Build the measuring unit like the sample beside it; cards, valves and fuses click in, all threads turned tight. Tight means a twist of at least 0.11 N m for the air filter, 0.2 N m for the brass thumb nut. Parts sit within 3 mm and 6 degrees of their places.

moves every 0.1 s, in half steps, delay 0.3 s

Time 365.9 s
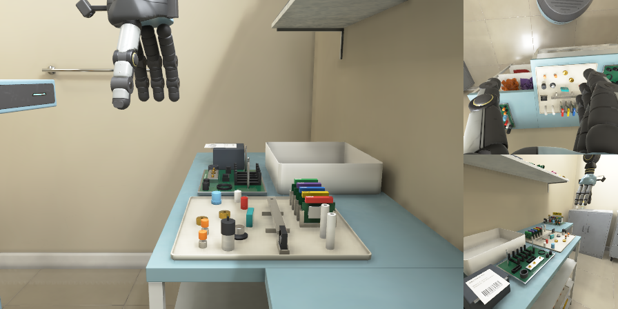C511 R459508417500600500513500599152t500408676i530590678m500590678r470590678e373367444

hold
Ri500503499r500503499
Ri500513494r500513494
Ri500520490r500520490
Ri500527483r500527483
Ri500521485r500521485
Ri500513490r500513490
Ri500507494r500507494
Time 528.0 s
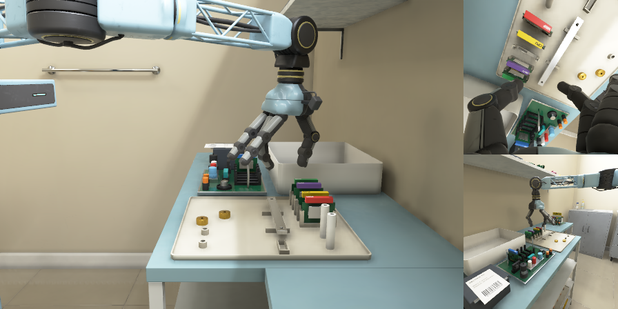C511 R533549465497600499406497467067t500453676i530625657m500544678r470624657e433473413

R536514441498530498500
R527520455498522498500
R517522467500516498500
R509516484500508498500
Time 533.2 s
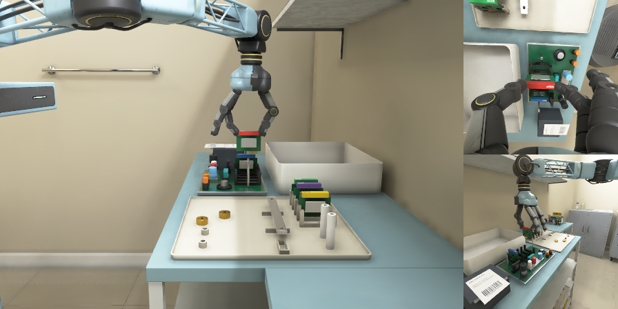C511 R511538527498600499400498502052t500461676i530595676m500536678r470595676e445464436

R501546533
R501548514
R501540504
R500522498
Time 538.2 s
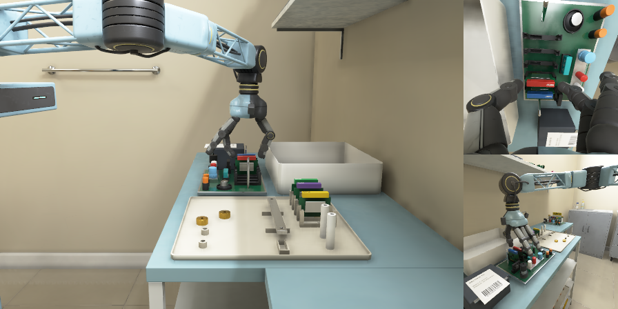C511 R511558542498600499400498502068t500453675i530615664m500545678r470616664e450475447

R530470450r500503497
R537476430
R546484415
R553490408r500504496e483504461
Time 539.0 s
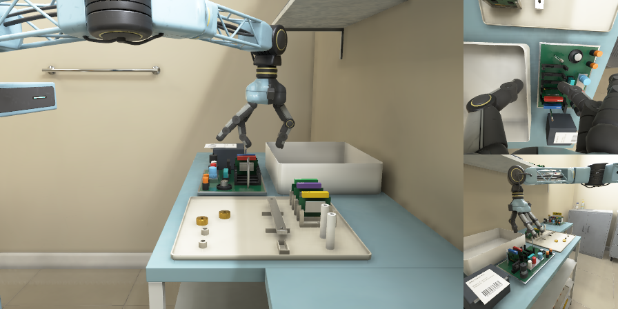C511 R525546517497600499400497502068t500453675i530624657m500545678r470622659e446470436

R551512410500500498500
R546516416e492518483
R540520425
R535522439500500498500
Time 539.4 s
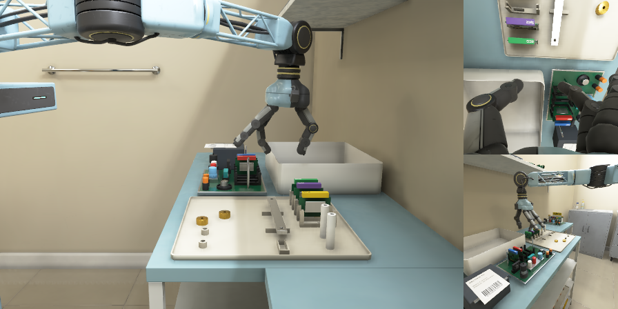C511 R536548497497600499400497501068t500453675i530624657m500545678r470622659e444471431

R525524457
R516526472
R509518486
hold
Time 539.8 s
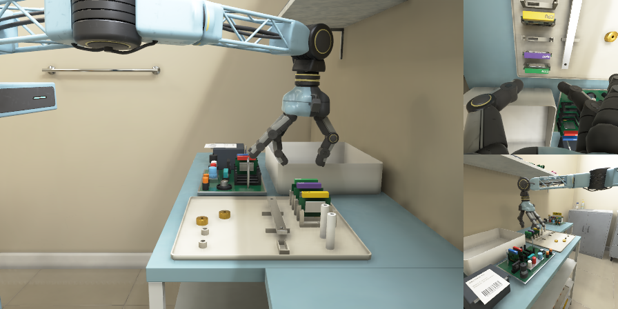C511 R544552483498600500400498501068t500453675i530624657m500545678r470622659e443475430

hold
R498498502500500500500
hold
hold
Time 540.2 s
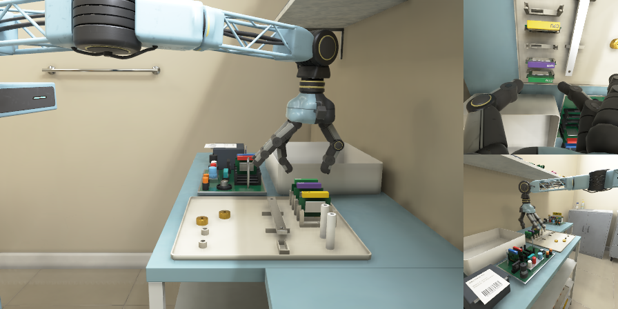C511 R545555481498600499400498501068t500453675i530624657m500545678r470622659e443476430

hold
R500520500
R500540500
R500540500
R500526500
hold
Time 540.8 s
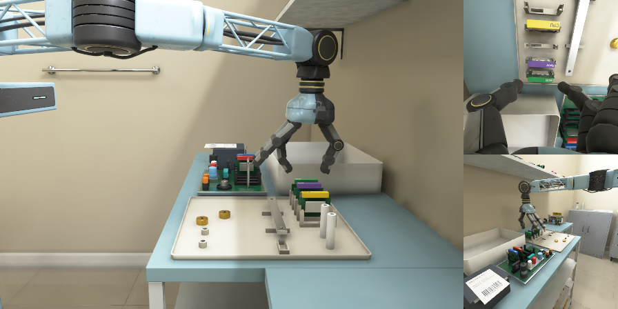C511 R545556481498600500400498501068t500453675i530624657m500545678r470622659e443477430

R500504500
hold
hold
Rt500503500m500497500r500503498
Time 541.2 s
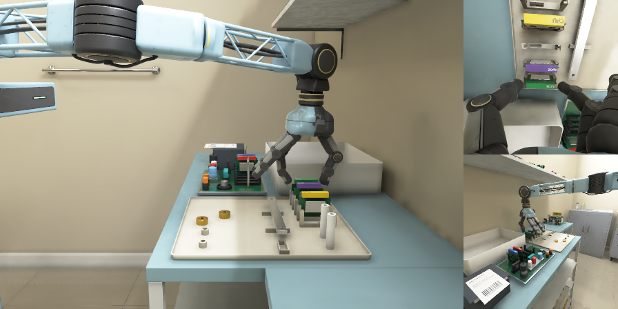C511 R545562481498600500400498501068t500453675i530624657m500545678r470622659e444480430

Rt500505500m500495500
hold
Rt500505500m500495500
Rt500504500m500495500
Rt500505500
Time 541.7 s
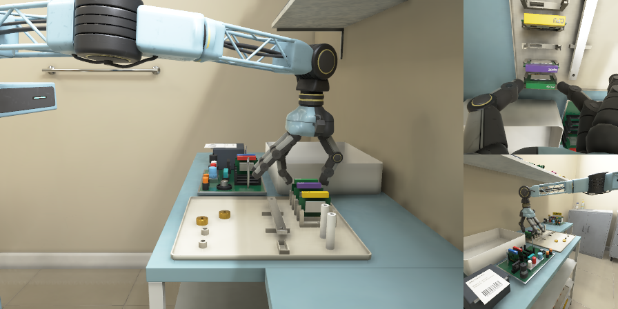C511 R545562481498600500400498501062t500456675i530624657m500542678r470624658e443480430

Rt500500501m500499500
Rt500504500i500498502m500492499r500498502
R500492500t500504499i500495504r500495505
R500476500t500506499i500494505m500492499r500493506
R500464500t500507499i500494505m500492499r500495504
R498460500t500507499i500494504m500490498r500497502
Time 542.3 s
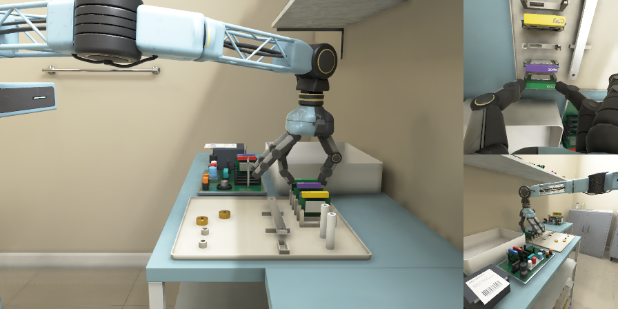C511 R545562481498600500400498501056t500459676i530624657m500539678r470624657e443480430

R498462500t500508499i500493505m500489498r500496503
R497460503t500509498i500494505m500487497r500494504
R487458513i500495503m500486497r500493505e497484495
R476458528t500510498i500495503m500484497r500494504
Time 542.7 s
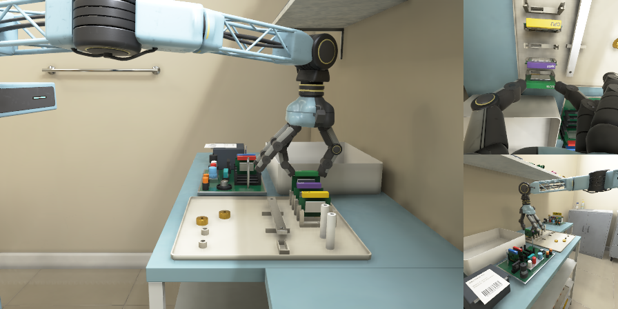C511 R545556481498600499400498501054t500460676i530617663m500537678r470617663e443476430

R461458544t500511498i500496503m500483496r500494504
R448458559t500512498i500496503m500482496r500494503
R438462568t500513497i500495503m500481495r500495503
R433468573i500497502m500480495r500496502
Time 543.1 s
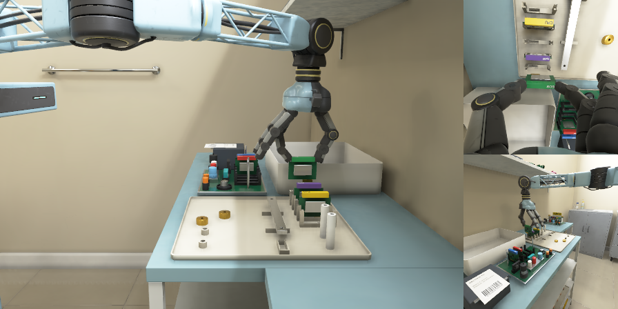C511 R541546485498600500400498501053t500461676i530609669m500537678r470610668e442471428

R430476578t500514497i500496502m500478495r500496502e498484498
R428488580500500502500t500515497i500496502m500477494r500496502e501492504
R432504577t500516496m500476493r500496502e504498507
R436518570500500502500i500496502m500475493r500495502e507504511
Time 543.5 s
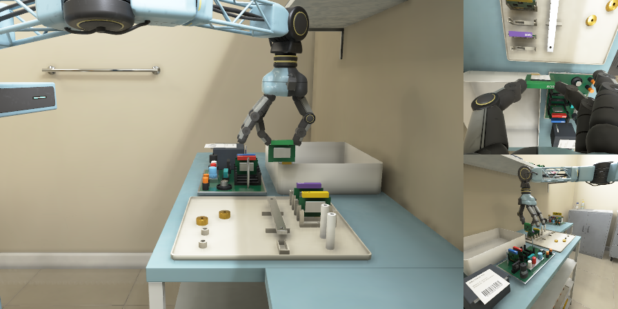C511 R529539498499600499400499501053t500461676i530605672m500537678r470604671e440466426

R449534557i500495502r500495502e509516512
R467552536e508528508
R484556518500500502500i500496502r500498502e505532503
R493550506
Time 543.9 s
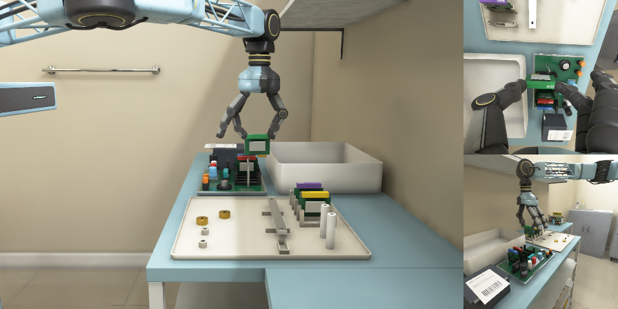C511 R515539514499600499400499501052t500461676i530600674m500537678r470599674e441464428

R498532502
R500516500
hold
hold
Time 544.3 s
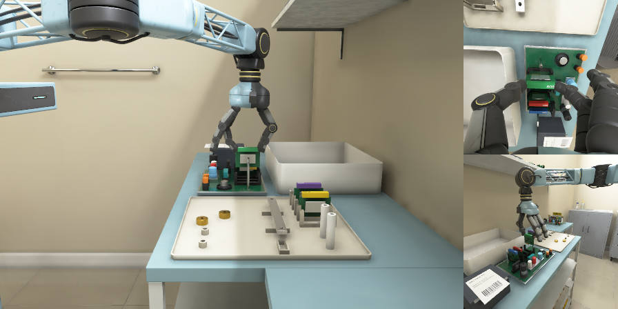C511 R510551520498600499400498501052t500461676i530595676m500537678r470596676e442471429

R500498500
hold
hold
hold
R500502500
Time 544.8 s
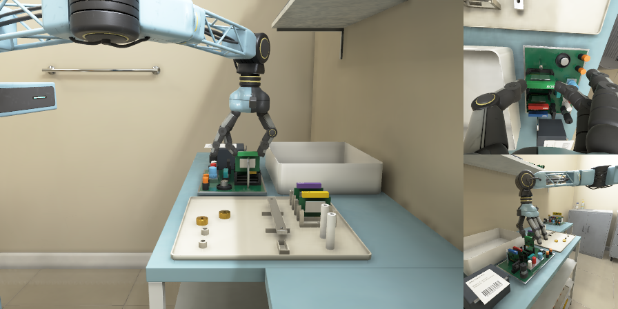C511 R510552520498600499400498501052t500461676i530595676m500537678r470595676e442471429

R500504500
R500506500
R500508500
R500516500
R500524500
R500526500
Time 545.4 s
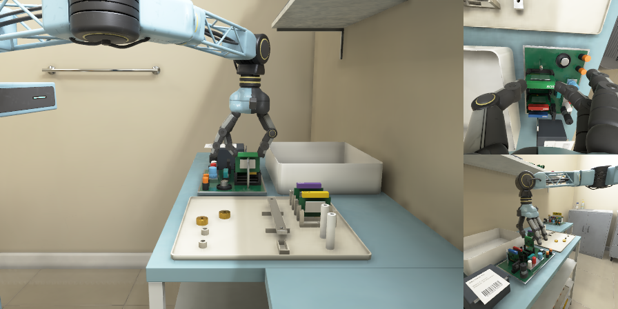C511 R510553520498600499400498501052t500461676i530595676m500537678r470595676e443472429

R500524500
R500516500
R500510500
hold
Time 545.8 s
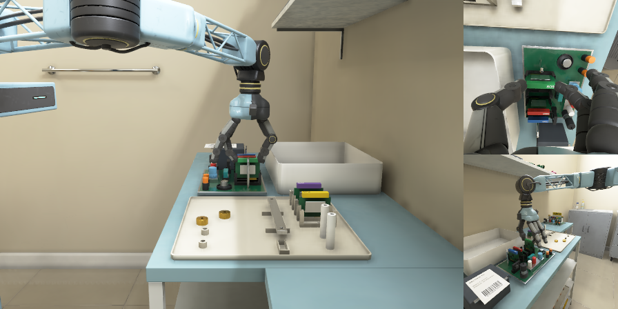C511 R510557520498600499400498501052t500461676i530595676m500537678r470595676e443474429

hold
R500508500t500520495i500501499m500470491r500500499
R500514500t500530490i500502499m500455482r500501499
R500520500t500532489i500501499m500451479r500501499
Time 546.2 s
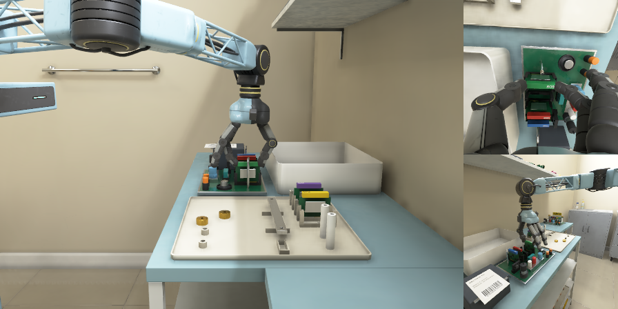C511 R510560520498600499400498501052t500461676i530595676m500537678r470595676e443475429

R500526500t500532489
Rt500532489i500499500r500499500
hold
R500514500
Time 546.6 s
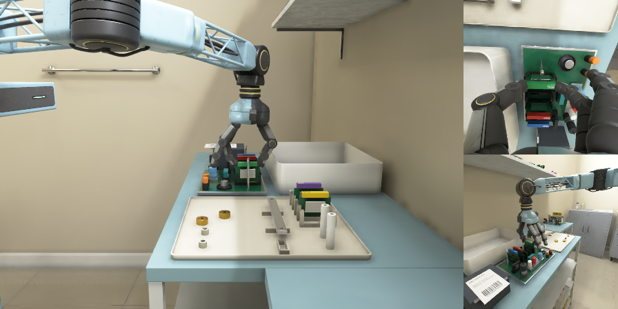C511 R510560520498600499400498501051t500463675i530596676m500537678r470596676e443475430

R500504500e501508494
R500498500
R500494500
hold
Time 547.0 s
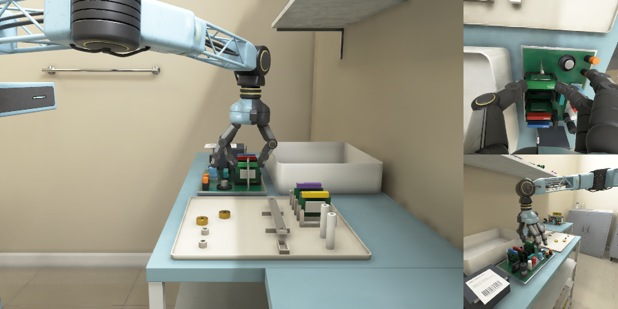C511 R511560520497600499400497501051t500463675i530595676m500537677r470595676e443476430

hold
R500496500t500517496m500473493
R500498500500498498500t500500499m500499500
Rt500499500m500501500
R500500500500498500500
Rt500500499
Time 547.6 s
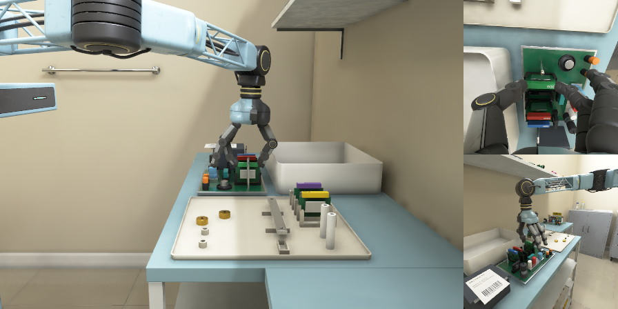C511 R511560520497600499400497501051t500462675i530595676m500537678r470595676e443476430

Rt500499500i500502499m500500499r500502499
R500498500500502500500t500495500i500504498m500504500r500504498
R500496500t500493501i500516492m500506500r500516492
R500492500500502500500i500520489r500520489
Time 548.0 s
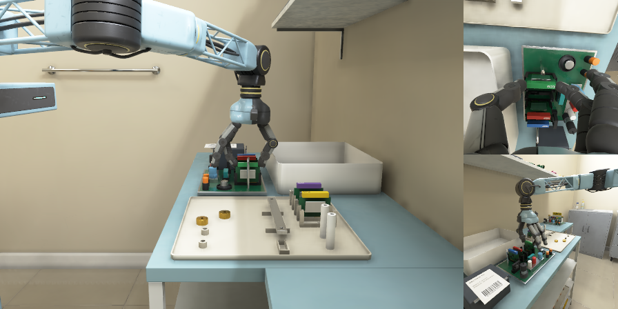C511 R511560520497600499400497500056t500460675i530595676m500539678r470595676e443476430

R500486498i500516490m500502500r500516490
R500474498t500499500i500513490r500514490
R500466498i500510492r500510492
R508462488
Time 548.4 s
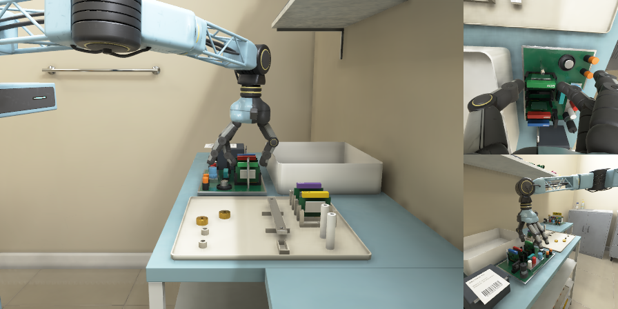C511 R511559520497600499400497501067t500454676i530612667m500544678r470612667e443474430

R520464473r500502498
R536472453r500504496
R547480436i500501499e490498482
R556488421e489506480
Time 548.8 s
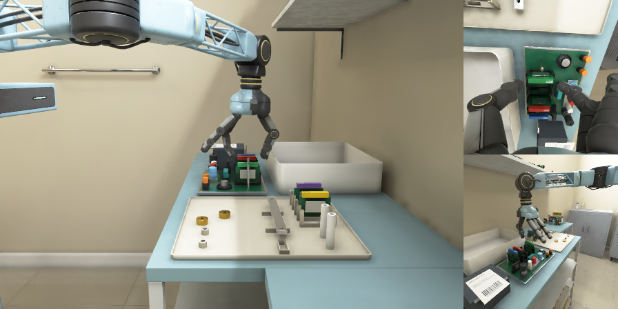C511 R511553519498600499400498502068t500454676i530623658m500544678r470622660e442471429

R562494414r500505496
R566500411
R564504411502500498500r500503497
R560508414
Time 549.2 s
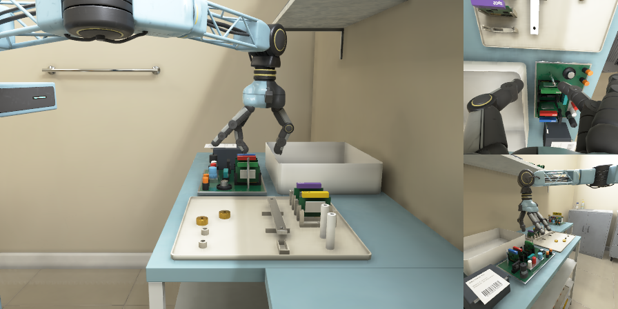C511 R521548506497600499400497501068t500454676i530624657m500544678r470621660e441470426

R555512420
R550516433
R542520443
R531522458e503520505
